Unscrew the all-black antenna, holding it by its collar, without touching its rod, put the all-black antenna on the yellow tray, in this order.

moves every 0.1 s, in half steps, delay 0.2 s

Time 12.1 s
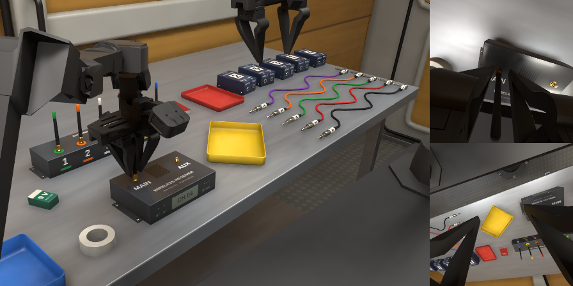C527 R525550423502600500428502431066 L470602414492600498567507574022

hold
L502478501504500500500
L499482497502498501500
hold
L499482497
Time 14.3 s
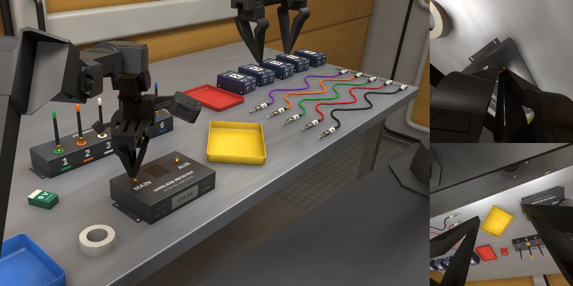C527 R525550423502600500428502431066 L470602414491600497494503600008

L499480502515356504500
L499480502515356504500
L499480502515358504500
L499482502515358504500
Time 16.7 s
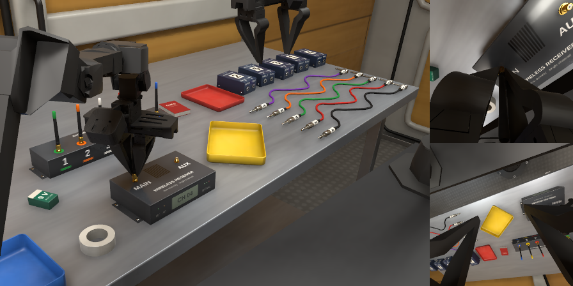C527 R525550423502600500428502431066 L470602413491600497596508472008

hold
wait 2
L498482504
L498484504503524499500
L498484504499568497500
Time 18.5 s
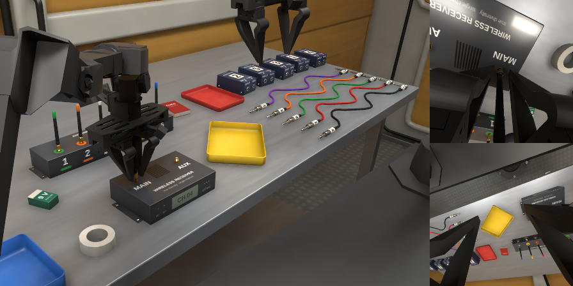C527 R525550423502600500428502431066 L470603413491599496431491428022

L499482506493642495500
L499482506493642497500
L499482506493642497500
L498482504491644496500
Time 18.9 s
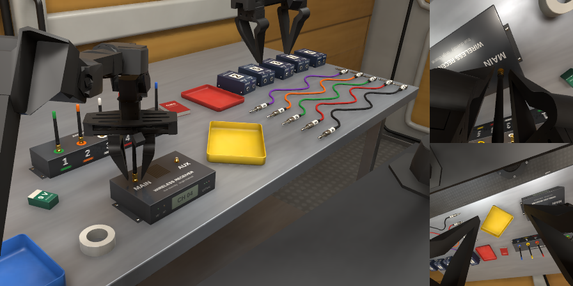C527 R525550423502600500428502431066 L470603413491600496400491504022

L501482503491644496500
L501482503491644496500
L501482503491644496500
L501482503491644496500
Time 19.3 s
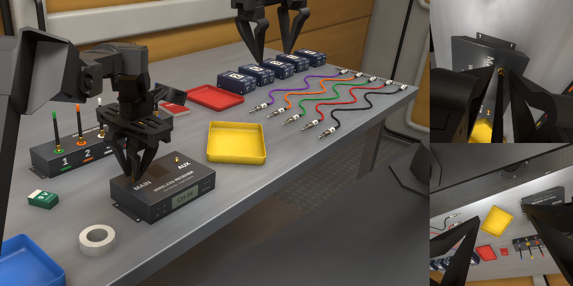C527 R525550423502600500428502431066 L470603413491600497428496569022

L500482504491644496500
L500482504491644496500
L500482504491644496500
L501482503491642496500
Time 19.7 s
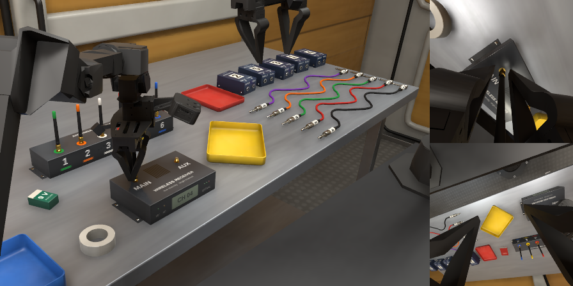C527 R525550423502600500428502431066 L470603413491600496502504600022

L501482503493618495500
L501482503497574497500
hold
L500480504
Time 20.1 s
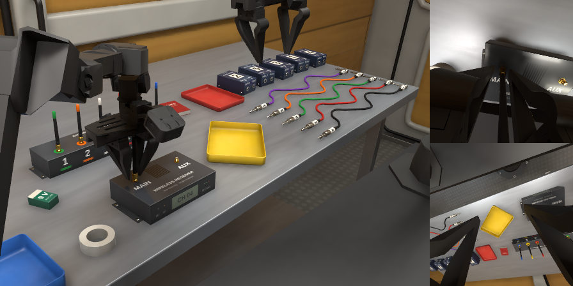C527 R525550423502600500428502431066 L470603413491600496578509562022

hold
L500480504504502500500
L502480505
L505482504505500498500
L507482505506500496486
hold
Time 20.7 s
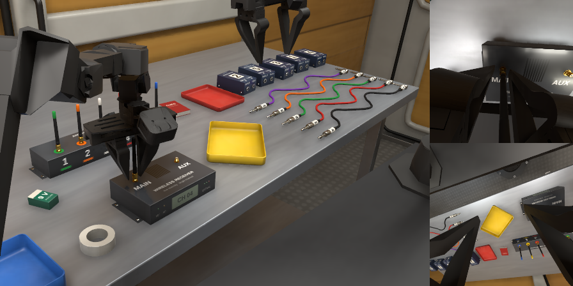C527 R525550423502600500428502431066 L470603413491599496583510556022

hold
hold
L503480503505476498500
L503480503509432499500
L503480503513390501500
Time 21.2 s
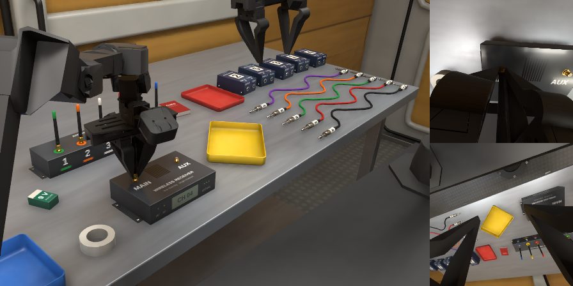C527 R525550423502600500428502431066 L470603413492600497583509556008

L503480503514366502500
L501480503514358502500
L501480503514356502500
L501480503514356502500
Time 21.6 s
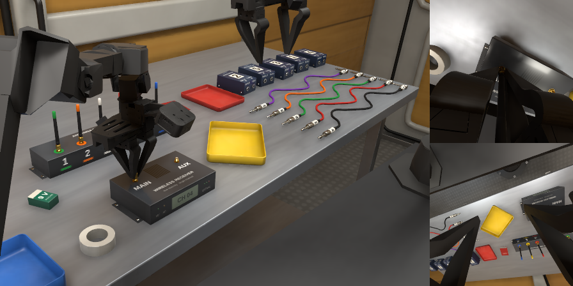C527 R525550423502600500428502431066 L470603413492600497555507584009

L501480503514354504500
L502480501514354504500
L502480501514356504500
L502480501514356504500
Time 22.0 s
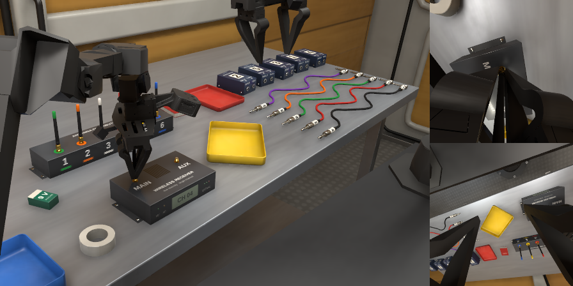C527 R525550423502600500428502431066 L470603414492600497465500594009

L503480499513358501500
L503480499513358501500
L503480499513358501500
L503480499513356501500
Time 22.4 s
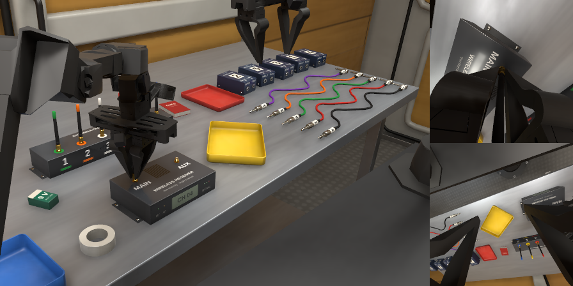C527 R525550423502600501428502431066 L470603414492600497407493537009

L504480500513356501500
L505480498514356502500
L505480498514356504500
L505480498514356504500
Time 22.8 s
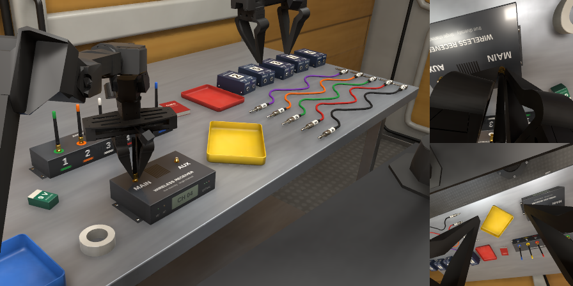C527 R525550423502600501428502431066 L470603414492600497406492466009

L507480499514356502500
L506480501514358502500
L506480501514358502500
L506482501514358502500
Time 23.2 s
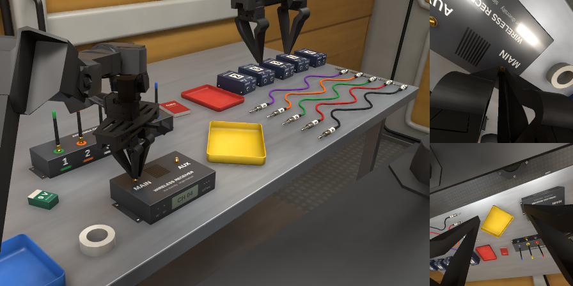C527 R525550423502600501428502431066 L470603414492600497473495404009

L506482501514356502500
L506482502514356502500
L506482502514356502500
L506482502514382502500
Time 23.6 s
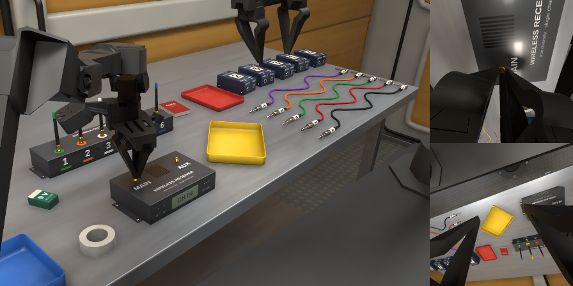C527 R525550423502600501428502431066 L470603413492600497553501415009

L506482502510426502500
hold
hold
L506482502504498500513
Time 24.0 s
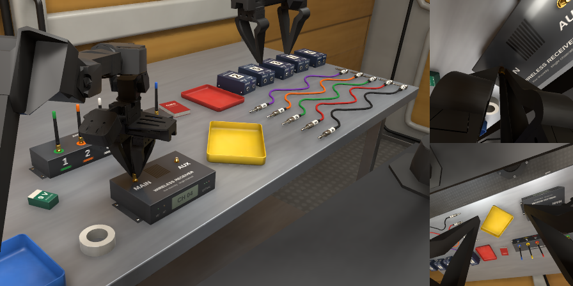C527 R525550423502600501428502431066 L470603413492600496594506465009

hold
hold
hold
L506482502503508499500
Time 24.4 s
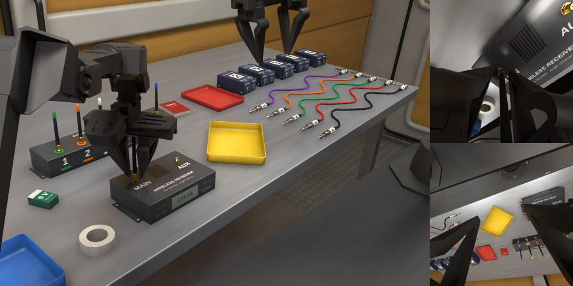C527 R525550423502600501428502431066 L470603413492600496596507474022

L505482504501546498500
L505482504497592497500
L505482504495626496500
L505482504493640495500
L505482504493644495500
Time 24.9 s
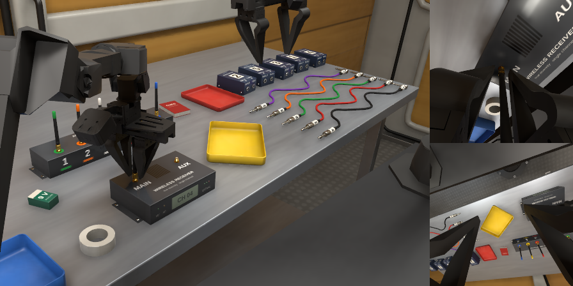C527 R525550423502600501428502431066 L470603413492600496589505454022

L505482504493644495500
L505482504493644495500
L506480502493644495500
L505480504493646495500
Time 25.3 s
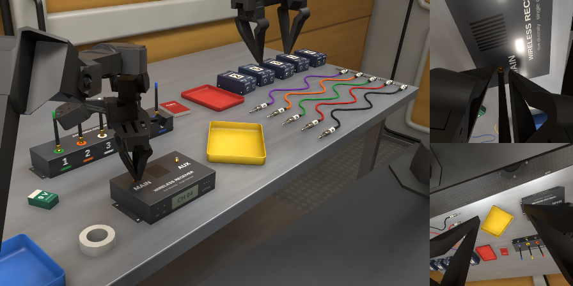C527 R525550423502600501428502431066 L470603413492600496528499404022

L505480504493646495500
L505480504493644495500
L505480504493644495500
L506480502493644495500
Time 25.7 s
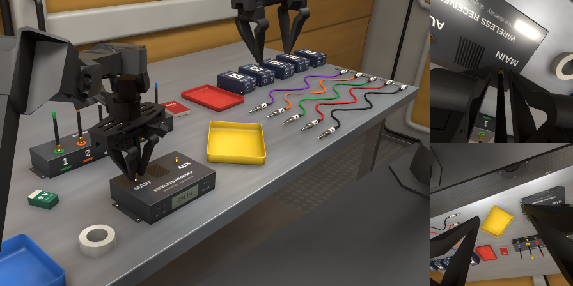C527 R525550423502600501428502431066 L470603413492600496439492421022

L505480504493644495500
L505480504493644495500
L505480504493644495500
L505480504493646495500
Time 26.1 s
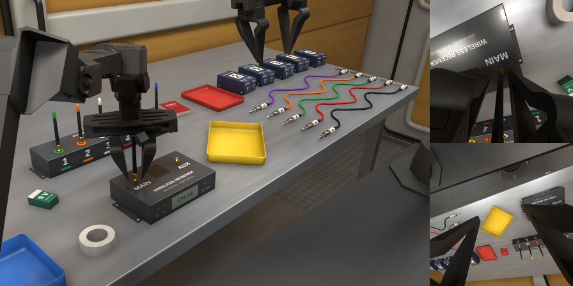C527 R525550423502600501428502431066 L470603413492600496401492492022

L505480504493644495500
L505480504493644495500
L505480504493644495500
L505480504493644495500
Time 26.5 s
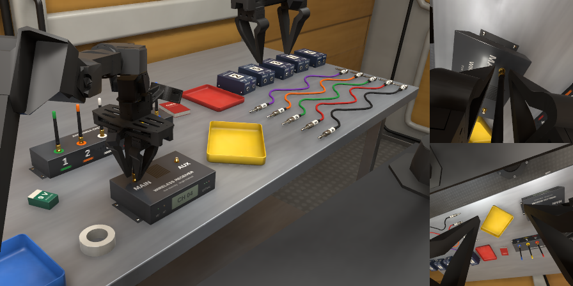C527 R525550423502600501428502431066 L470603413492600496428497569022

L505480504493644495500
L505480504493644495500
L505480504493644495500
L505480504493644495500
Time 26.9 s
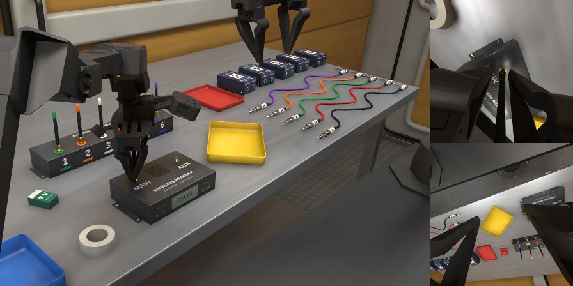C527 R525550423502600501428502431066 L470603413492600496492503600022

L505480504495638496500
L505480504497598497500
L505480504501554498500
hold
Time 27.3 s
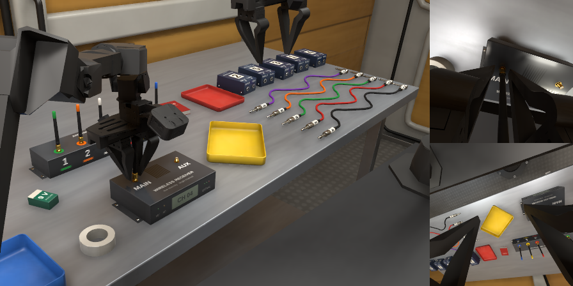C527 R525550423502600501428502431066 L470603413492600496573508567022

hold
L505480504504504500487
hold
hold
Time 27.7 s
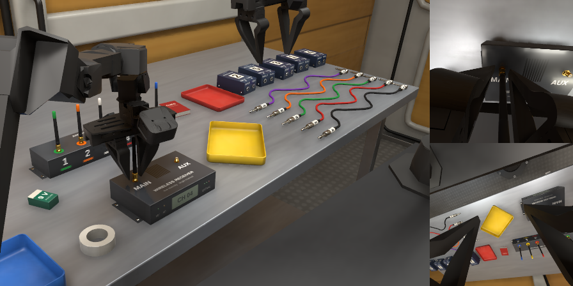C527 R525550423502600501428502431066 L470603413492600496582509556022

L503480503504502500497
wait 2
L503480503504494500500
L503480503508454501500
L503480503510408502500
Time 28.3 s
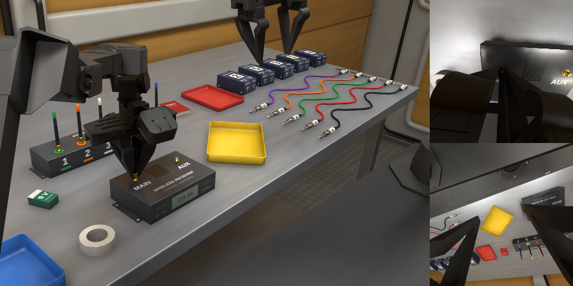C527 R525550423502600501428502431066 L470603413492600496583509556008

L503480503514376504500
L503480503514362504500
L501480503514358504500
L501480503514356504500
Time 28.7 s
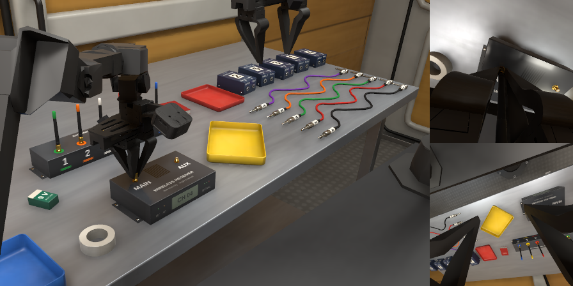C527 R525550423502600501428502431066 L470603413492600497562508578008

L501480503514356504500
L502480501514356504500
L502480501514356504500
L502480501514356504500
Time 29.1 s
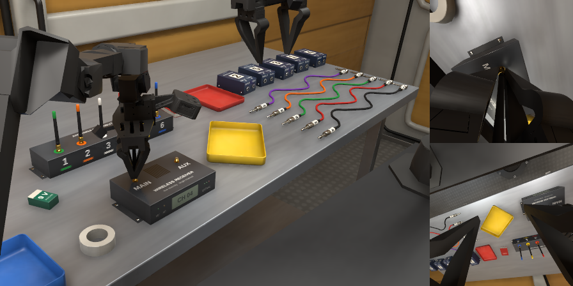C527 R525550423502600501428502431066 L470603414492600497475501597008

L503480499514356504500
L503480499514356502500
L503480499513356501500
L503480499513356501500
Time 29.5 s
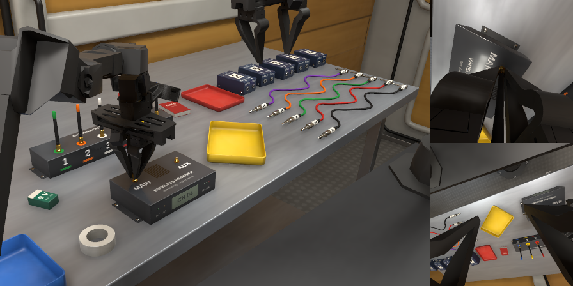C527 R525550423502600501428502431066 L470603414492600497412494547008

L505480498513356501500
L505480498513356501500
L505480498514356502500
L505480498514358502500
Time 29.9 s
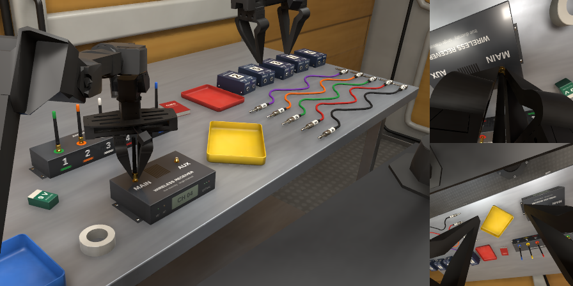C527 R525550423502600501428502431066 L470603414492600497406492466008

L507482499514356502500
L507482499514358502500
L506482501514358502500
L506482501514358502500
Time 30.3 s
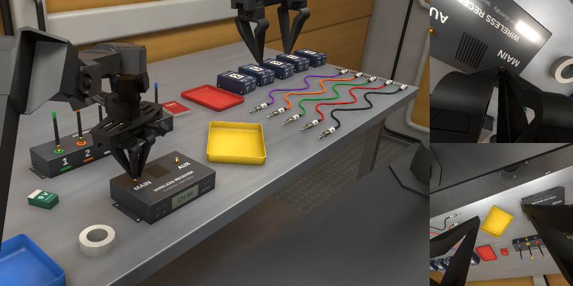C527 R525550423502600501428502431066 L470603414492600497454494412008

L506482501514356502500
L506482501514356502500
L506482502514356502500
L506482502514366502500
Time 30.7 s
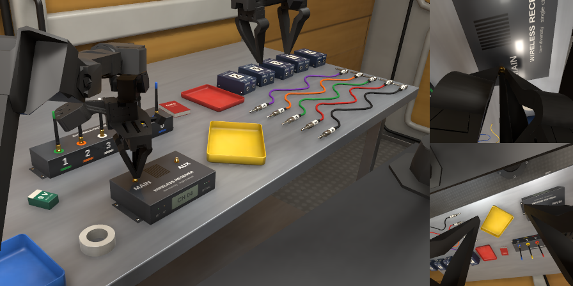C527 R525550423502600501428502431066 L470603413492600497544501410008

L506482502512404503500
L506482502508448501500
hold
hold
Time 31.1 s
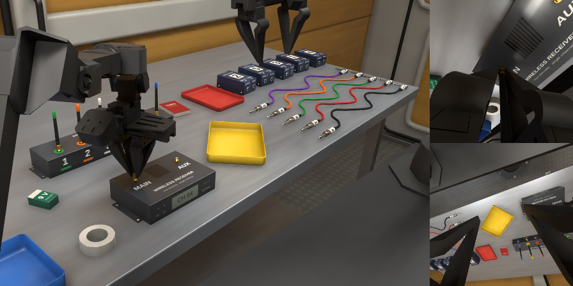C527 R525550423502600501428502431066 L470603413492600496594506465008

L505482504504498500513
hold
hold
hold
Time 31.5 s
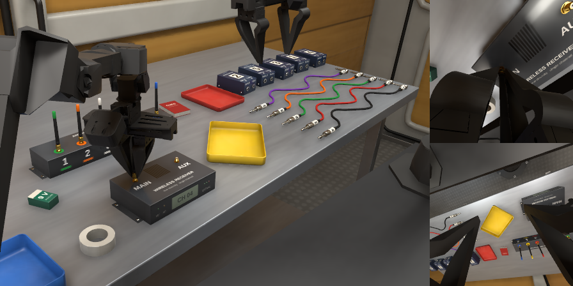C527 R525550423502600501428502431066 L470603413492600496596507473020

L505482504503526499500
L505482504499570497500
L505482504495612496500
L505482504493634495500
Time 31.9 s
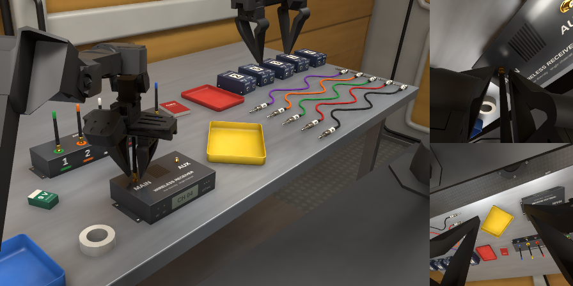C527 R525550423502600501428502431066 L470603413492600496594506467021

L505482504493642495500
L505482504493644495500
L505482504493644495500
L505480504493644495500
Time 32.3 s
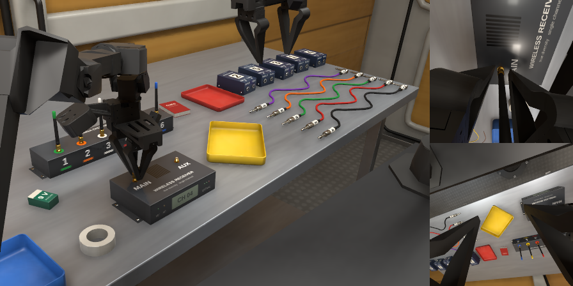C527 R525550423502600501428502431066 L470603413492600496547500412021

L505480504493644495500
L505480504493644495500
L505480504493644495500
L505480504493644495500
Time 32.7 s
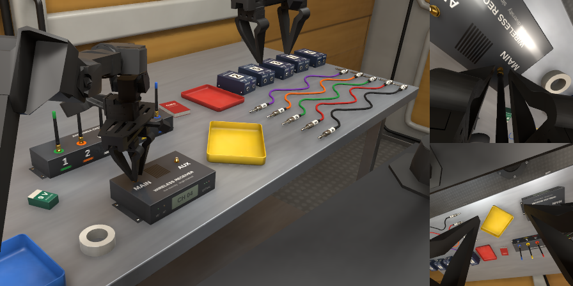C527 R525550423502600501428502431066 L470603413492600496466494406021

L505480504493644495500
L505480504493644495500
L505480504493646495500
L505480504493646495500
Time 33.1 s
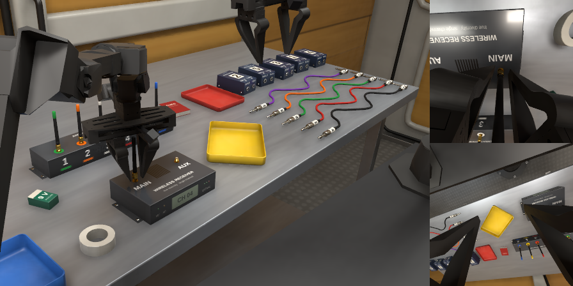C527 R525550423502600501428502431066 L470603413492600496408491462021

L505480504493644495500
L505480504493644495500
L505480504493644495500
L505480504493644495500
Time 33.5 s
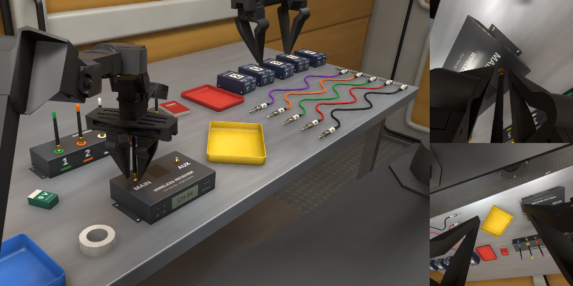C527 R525550423502600501428502431066 L470603413492600496410495543021

L505480504493644495500
L505480504493644495500
L505480504493646495500
L505480504493646495500
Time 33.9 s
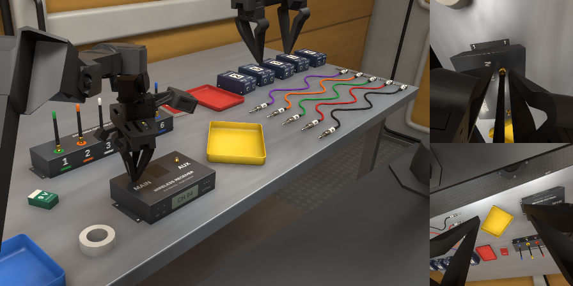C527 R525550423502600501428502431066 L470603413492600496461501592021

L505480504493644495500
L505480504493644495500
L504480506495620496500
L504480506499576497500
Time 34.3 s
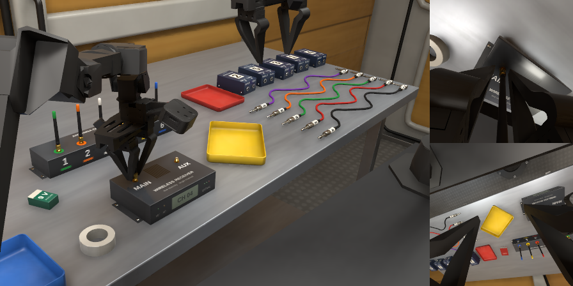C527 R525550423502600501428502431066 L470603413492600496551507585021

hold
L504480506
hold
L504480506504502500487
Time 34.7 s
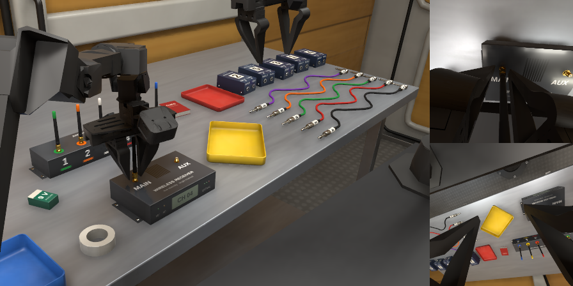C527 R525550423502600501428502431066 L470603413492600496582509556021

hold
hold
hold
L502480505506476501500
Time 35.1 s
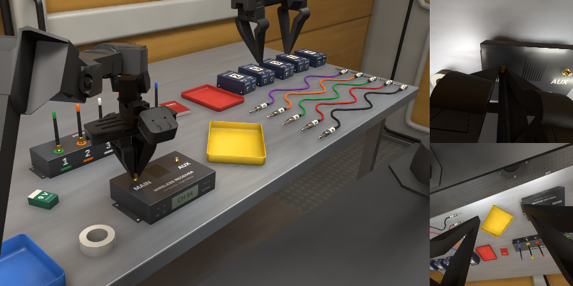C527 R525550423502600501428502431066 L470603413492600496583509556009

L502480505510432502497
L502480505514390504507
L502480505514366504500
L500480504515360504500
L501480503514358504500
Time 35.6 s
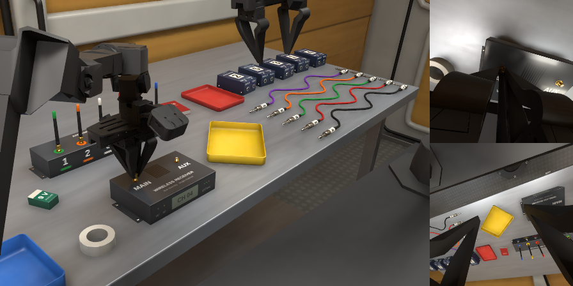C527 R525550423502600501428502431066 L470603413492600496569508572008

L499480502514356504500
L499480502514356504500
L499480502514356504500
L500480500514356504500
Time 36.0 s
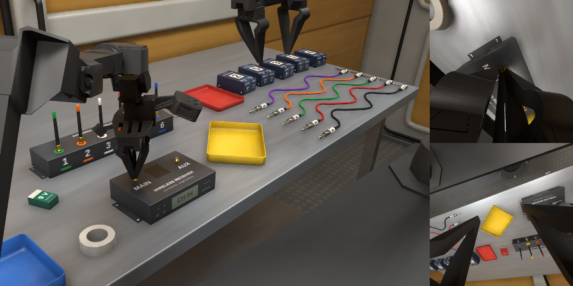C527 R525550423502600501428502431066 L471603414492600497485502599009

L500482500512356503500
L501482498513356501500
L501482498513356501500
L503482497513356501500
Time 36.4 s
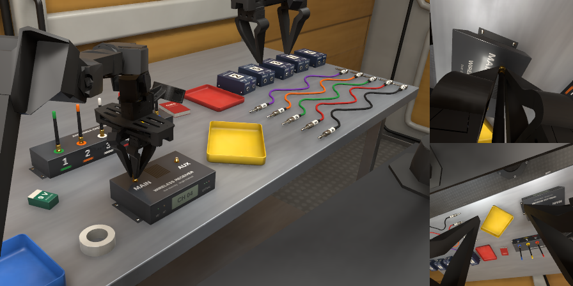C527 R525550423502600501428502431066 L470603414492600498417494556009

L503482497513356501500
L503482497513356501500
L505482498513356501500
L505482498513356501500
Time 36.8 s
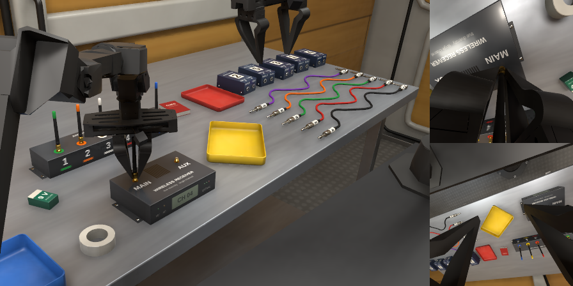C527 R525550423502600501428502431066 L470603414492600498401492486009

L505482498513356501500
L507482499514356502500
L506482501514356502500
L506482501514356502500
